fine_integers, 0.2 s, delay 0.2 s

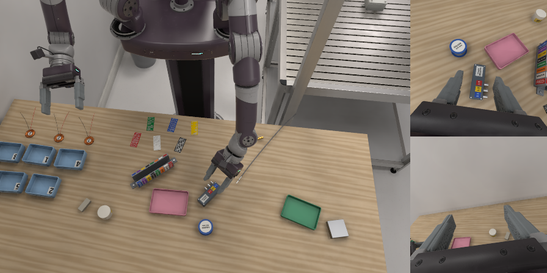R 454 -302 414, 94 15 -29, 11 -98 -15, 94. L 559 145 109, 48 -44 -76, -68 -73 0, 59. Camera 928 154 1130, -48 -4 -88, -5 100 -2
45385,-30189,41362,-23871,-48,-17446,9400,55856,14484,10940,25450,-9976,9393,5860

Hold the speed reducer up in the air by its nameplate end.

45334,-30189,41375,-23854,-56,-17466,9400,56246,14375,8051,25485,-9721,9554,5860
